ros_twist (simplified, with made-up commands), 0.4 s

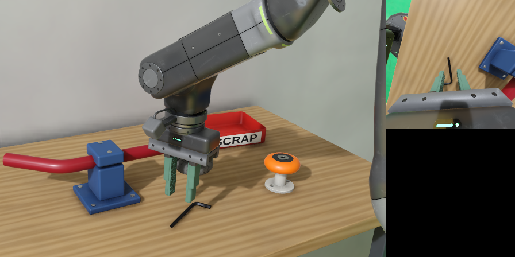R 454 160 57, 1 3 -100, 82 57 3, 30. Base. Camera -215 488 476, 82 -43 -37, -45 -89 4

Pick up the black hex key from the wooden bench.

twist: {linear: {x: 0.001, y: 0.000, z: -0.019}, angular: {x: -0.05, y: 0.03, z: 0.04}}
gripper: {position: 0.030}
cmd_vel: {linear: {x: 0.000, y: 0.000}, angular: {z: 0.000}}
